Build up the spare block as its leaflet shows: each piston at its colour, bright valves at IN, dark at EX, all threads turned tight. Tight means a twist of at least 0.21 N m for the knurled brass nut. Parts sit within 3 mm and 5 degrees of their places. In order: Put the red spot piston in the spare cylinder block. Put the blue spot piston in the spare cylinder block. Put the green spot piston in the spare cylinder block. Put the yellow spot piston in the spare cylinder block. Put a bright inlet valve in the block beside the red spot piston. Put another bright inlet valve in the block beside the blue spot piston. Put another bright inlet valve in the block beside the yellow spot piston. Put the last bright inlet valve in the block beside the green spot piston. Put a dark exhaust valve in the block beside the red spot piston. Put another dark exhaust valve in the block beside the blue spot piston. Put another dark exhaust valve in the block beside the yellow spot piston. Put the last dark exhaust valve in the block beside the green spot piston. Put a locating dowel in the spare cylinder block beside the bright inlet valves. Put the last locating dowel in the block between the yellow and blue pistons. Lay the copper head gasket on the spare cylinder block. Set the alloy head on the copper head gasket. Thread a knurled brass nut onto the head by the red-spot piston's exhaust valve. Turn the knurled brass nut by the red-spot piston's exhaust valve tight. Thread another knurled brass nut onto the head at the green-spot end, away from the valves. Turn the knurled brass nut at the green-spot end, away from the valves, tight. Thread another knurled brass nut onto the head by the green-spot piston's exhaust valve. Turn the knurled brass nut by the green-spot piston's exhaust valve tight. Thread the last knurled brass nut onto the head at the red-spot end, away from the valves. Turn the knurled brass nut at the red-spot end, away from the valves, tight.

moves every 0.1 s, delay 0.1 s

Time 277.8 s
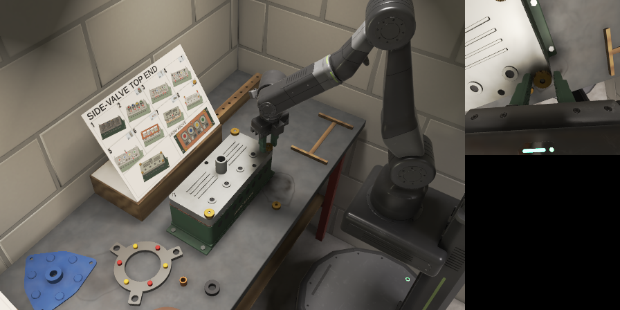C545 R531750506500600500571500570035e588624478

R501500500500479500500
hold
hold
R501499500500501500465
hold
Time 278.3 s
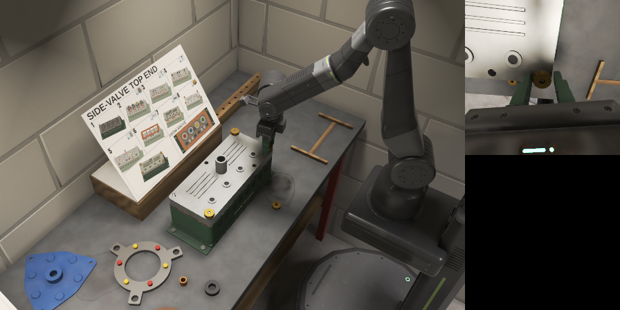C545 R531750506500600500539500592035e588624478

hold
hold
R501499500500503500500
R501500500500521500500
R501500500500541500500
